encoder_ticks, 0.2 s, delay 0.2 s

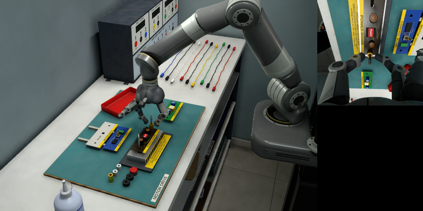R joints -32 28 -31 108 3 57 -18, 569 57 117, 0 0 -100, 99 -11 0, 27, tips 0 -26 175, 30 125 157, 0 24 178, -30 125 157. Torso joints 859. Base. Camera 207 1214 992, 23 -80 -55, -96 -27 -1
1686,2369,1694,3278,2087,2699,1845,27,0,-26,175,30,125,157,0,24,178,-30,125,157,859,0,0,2048

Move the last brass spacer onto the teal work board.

1698,2393,1709,3288,2116,2660,1838,12,0,-18,176,30,126,156,0,16,178,-30,124,157,859,0,0,2048
